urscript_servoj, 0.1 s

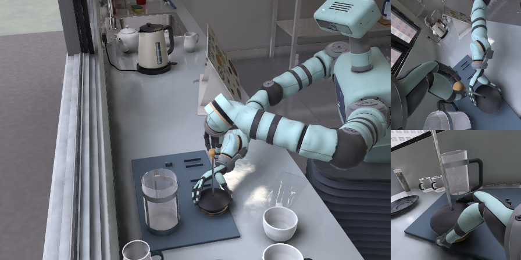R joints 95 -6 -80 45 47 -16 109, 537 345 40, -19 81 -55, 96 27 8, 81, tips 14 -13 101, 19 89 104, 4 91 105. L joints 98 94 -72 89 156 -86 -24, 535 343 214, 0 0 -100, -42 91 0, 26, tips 12 -20 105, 20 -58 105, 5 -60 105. Torso joints 151. Base. Camera 461 1330 889, 11 -85 -52, -99 -11 -2
servoj([1.6579, -0.1079, -1.3992, 0.7911, 0.8148, -0.2810, 1.8967]) # right
rq_move(0) # right
set_thumb([0.014, -0.013, 0.101]) # right
set_index([0.019, 0.089, 0.104]) # right
set_middle([0.004, 0.091, 0.105]) # right
servoj([1.7107, 1.6361, -1.2497, 1.5565, 2.7274, -1.4944, -0.4146]) # left
rq_move(173) # left
set_thumb([0.012, -0.020, 0.105]) # left
set_index([0.020, -0.058, 0.105]) # left
set_middle([0.005, -0.060, 0.105]) # left
set_torso([0.151])
set_base([0.000, 0.000, 0.0000])

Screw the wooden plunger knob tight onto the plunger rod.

servoj([1.6605, -0.1094, -1.4063, 0.7873, 0.8247, -0.2775, 1.8937]) # right
rq_move(17) # right
set_thumb([0.012, -0.009, 0.102]) # right
set_index([0.016, 0.084, 0.105]) # right
set_middle([0.005, 0.084, 0.105]) # right
servoj([1.7363, 1.7365, -1.2727, 1.7599, 2.3876, -1.2365, 0.0505]) # left
rq_move(163) # left
set_thumb([0.013, -0.019, 0.104]) # left
set_index([0.020, -0.060, 0.105]) # left
set_middle([0.005, -0.062, 0.105]) # left
